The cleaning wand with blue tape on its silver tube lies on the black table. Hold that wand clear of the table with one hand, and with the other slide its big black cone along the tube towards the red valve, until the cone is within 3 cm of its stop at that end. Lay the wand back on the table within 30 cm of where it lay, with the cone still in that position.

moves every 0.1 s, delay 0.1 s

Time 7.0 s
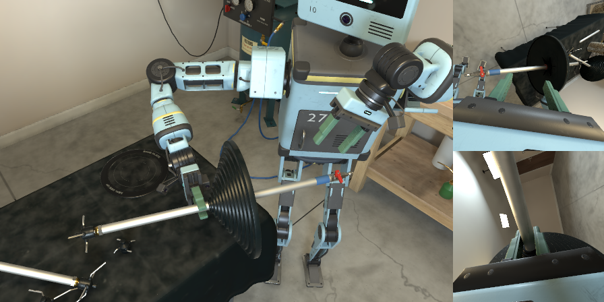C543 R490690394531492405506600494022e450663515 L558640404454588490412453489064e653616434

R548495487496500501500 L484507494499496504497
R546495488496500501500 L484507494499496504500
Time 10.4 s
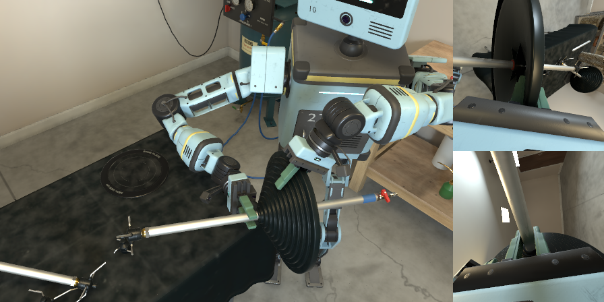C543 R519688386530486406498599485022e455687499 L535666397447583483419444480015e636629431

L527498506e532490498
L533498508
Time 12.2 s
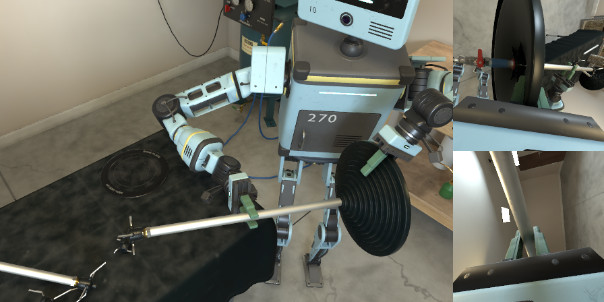C543 R519687386531486406500599485022e455687499 L591669411448584484419445480015e694626437

hold
hold
R495503499501501499540 L501495500
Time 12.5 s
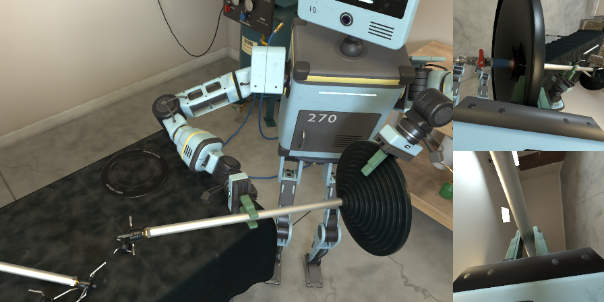C543 R519687386531486406500599485022e455687499 L591669411448584483419445480015e695626437

R494503499501501499540 L500495500499501504500
R496503500501500499535 L497494499498501506500
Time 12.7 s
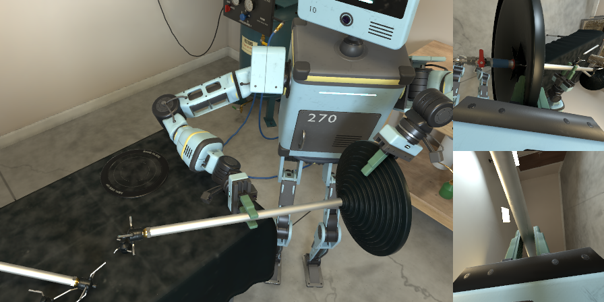C543 R519687386530486406499599485029e455687499 L591670411448584484418446480015e695626437

R497501500 L494492498
R497500500 L493493498
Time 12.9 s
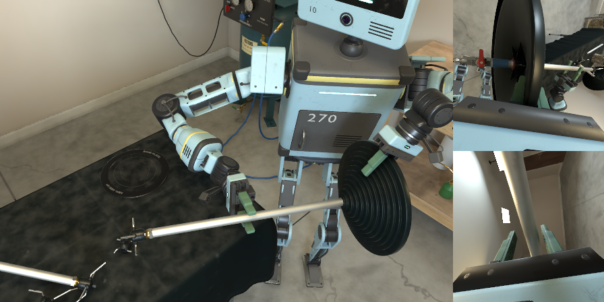C543 R518688386530486406500599485058e455687499 L591670411449585485417447481015e694626437

R498500500 L492495498
R500501500500499500500 L489496497
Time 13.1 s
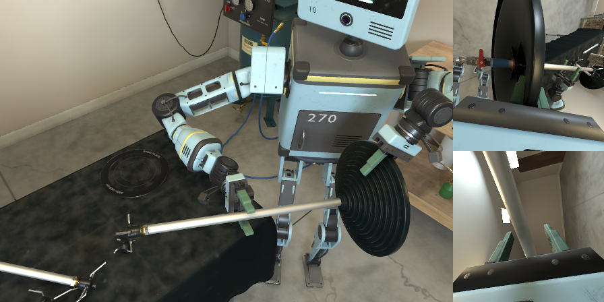C543 R517688385530486406500599485064e455686499 L590669410447584484419445481015e694626437

R502500500500499501500 L485495496498500506500
R505499500500498501500 L475494494
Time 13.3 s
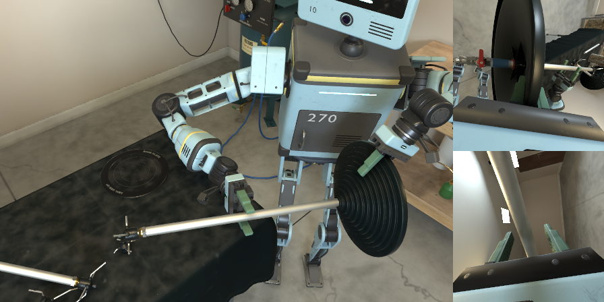C543 R517688385530486406500599485064e455686500 L588669410448584484418446481015e692626436

R507499500500496501500 L466493492e477497492
R507500500500495502500 L456493489e466497490
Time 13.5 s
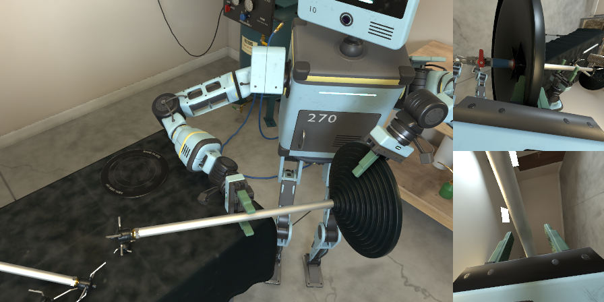C543 R517688385531486406499599486064e455686499 L585669409448584484418445481015e687625434

R508500500500495502500 L451493487e462501489
R508499500500496502500 L454493488e464503491
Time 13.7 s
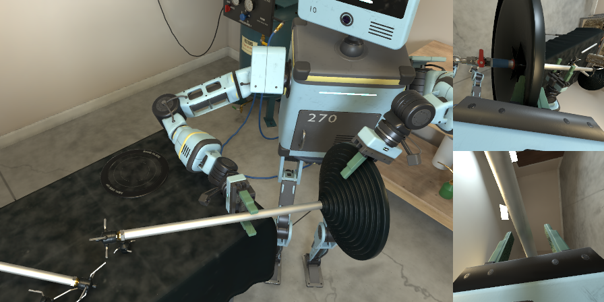C543 R519688385535487407499599485064e455687499 L574668407448584484418446481015e678624432

R508500500500496502484 L462494490e471504494
R506498500 L473492493
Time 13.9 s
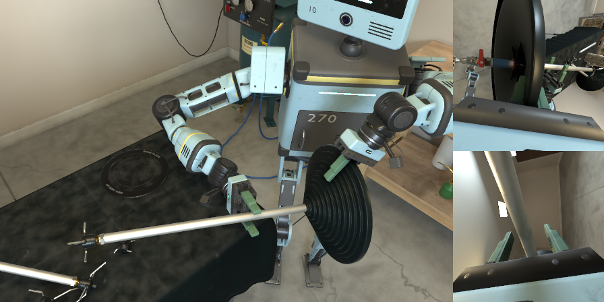C543 R521688385538487409498599486064e455687498 L564668404448584484418446481015e668624430

R504500501500498501500 L482494496
L492496497
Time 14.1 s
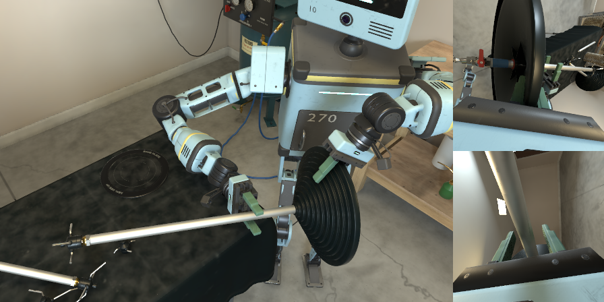C543 R522687385540487409497599485048e456687498 L557667403448584484418445481015e661624430

hold
hold
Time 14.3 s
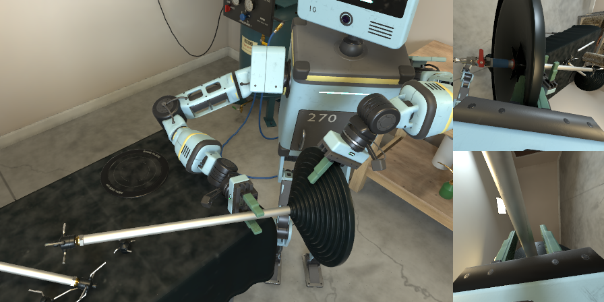C543 R523688385542488410497599485048e456687498 L555667402448584484419445481015e659625429

R501499501500500500460
R501499500500500500460
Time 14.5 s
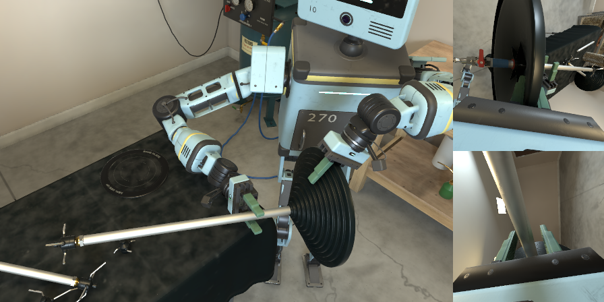C543 R523688385542488410497599485048e456687498 L555667402448584484419445481015e659625429

R500499500500500500460
R500500500500500500472
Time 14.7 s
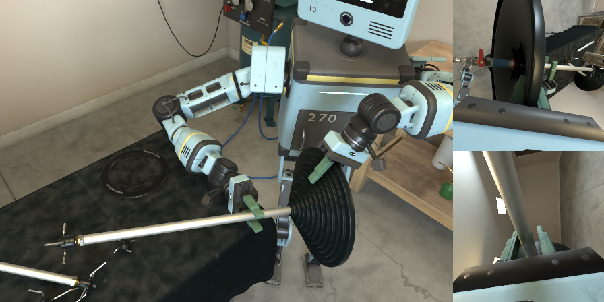C543 R523687385542488410497599485028e456687498 L556667402447583484419445481015e659625429

hold
R500500501
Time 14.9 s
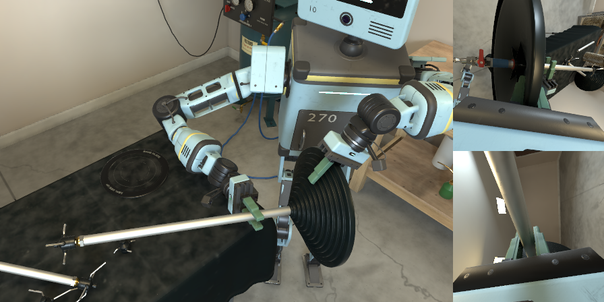C543 R523687385542488410497599485022e456687498 L555667402448584484418445481015e659625429

hold
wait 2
L500494500498500506540
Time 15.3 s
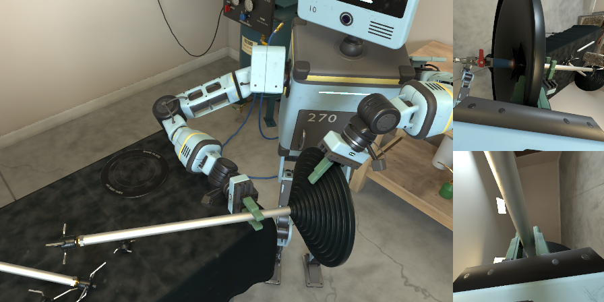C543 R523687385542488410497599485022e456687498 L555667402448584484418445481015e659625429

L501493500498500506540
L505492502499500505540
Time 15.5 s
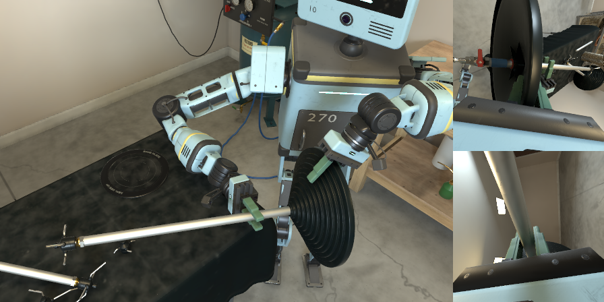C543 R523689385542489410498599486022e456687498 L555665402446582483420443482028e659624429

L509492503500500502527
L514483504
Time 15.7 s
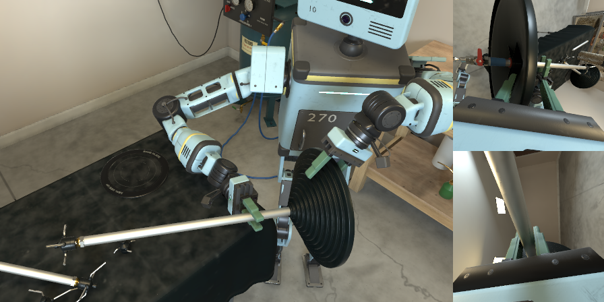C543 R523689385542488410497599486022e456688498 L556664402444581483421442482049e662624429

L518475506
R496497503 L523468508
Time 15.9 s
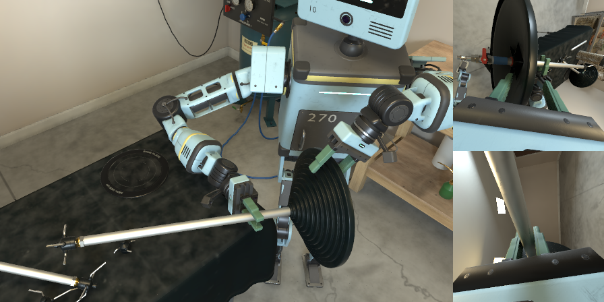C543 R523688385542488410497599485022e456688498 L560659403444581483421441482062e665623430

R491498506500500499500 L526464509
R483499511501500498500 L525465508e520486512
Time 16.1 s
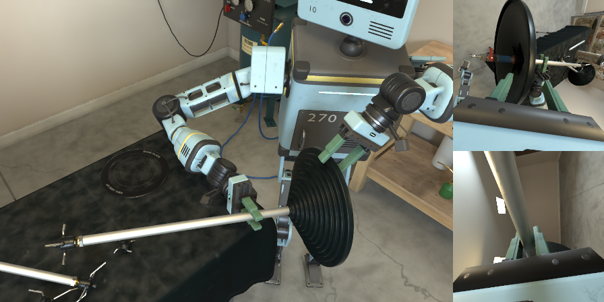C543 R522688386542488410497599485022e455687498 L565652405443581483421441482062e669621432

R476500516501500498500 L521470507
R468500519501500499500 L514479505
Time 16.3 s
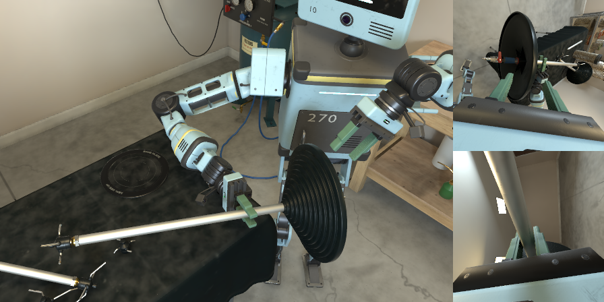C543 R518688388542488410499599487022e454686502 L570645406443581483421441482062e673618434

R463499521502500498500 L509486504
R459500523502500498500 L505494502
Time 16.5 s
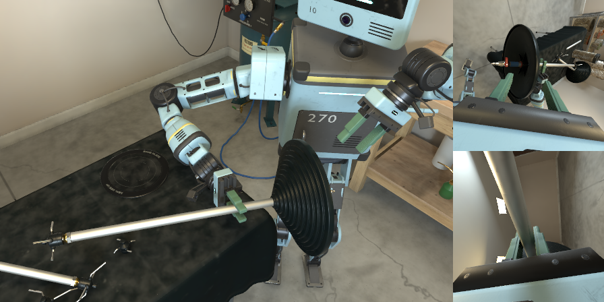C543 R513689392543488410500599487022e452682508 L572641407443581483421441482062e676616436

R456500526502500498500
R455500527502500498500e500436516 L501499500
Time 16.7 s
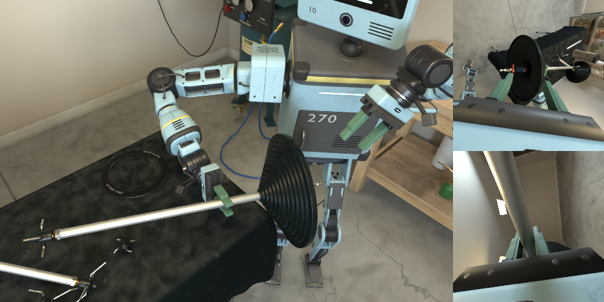C543 R502689398544489411503599489022e450670513 L574639407444581483421441482062e677616437

R454499527503500498500e505446511
R455500526503500498500
